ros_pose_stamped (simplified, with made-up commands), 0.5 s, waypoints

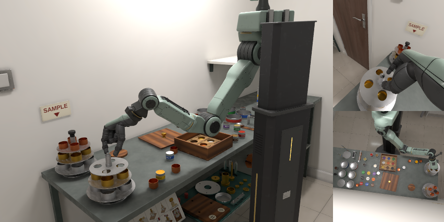R 85 725 191, -19 33 -92, 84 53 1, 16, tips 19 32 149, 20 80 150, 8 54 76, -13 52 69. Camera -950 967 657, 86 -42 -28, -44 -89 -4
pose: {position: {x: 0.0851, y: 0.7246, z: 0.1907}, orientation: {x: -0.472, y: -0.860, z: -0.099, w: 0.167}}
gripper: {position: 0.0160}
thumb: {thumb_x: 0.0195, thumb_y: 0.0319, thumb_z: 0.1488}
index: {index_x: 0.0203, index_y: 0.0798, index_z: 0.1504}
middle: {middle_x: 0.0080, middle_y: 0.0541, middle_z: 0.0762}
ring: {ring_x: -0.0134, ring_y: 0.0516, ring_z: 0.0688}

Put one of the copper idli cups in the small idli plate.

pose: {position: {x: 0.0710, y: 0.6415, z: 0.1770}, orientation: {x: -0.366, y: -0.917, z: -0.063, w: 0.146}}
gripper: {position: 0.0388}
thumb: {thumb_x: 0.0194, thumb_y: 0.0165, thumb_z: 0.1488}
index: {index_x: 0.0197, index_y: 0.0957, index_z: 0.1504}
middle: {middle_x: 0.0080, middle_y: 0.0526, middle_z: 0.0892}
ring: {ring_x: -0.0134, ring_y: 0.0483, ring_z: 0.0799}
